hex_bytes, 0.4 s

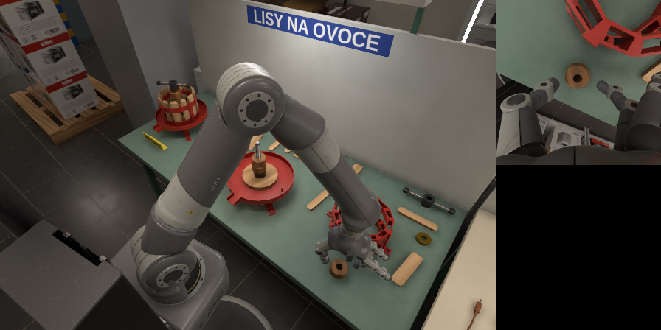R 223 858 429, 0 100 0, 97 0 -22, 69, tips 0 -48 176, 30 125 157, 0 45 178, -30 125 157. Base. Camera 926, -5 70 71, 100 7 0

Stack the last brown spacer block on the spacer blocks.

7F47FB8888008008008A2800800800800800800800800800800800800800800800
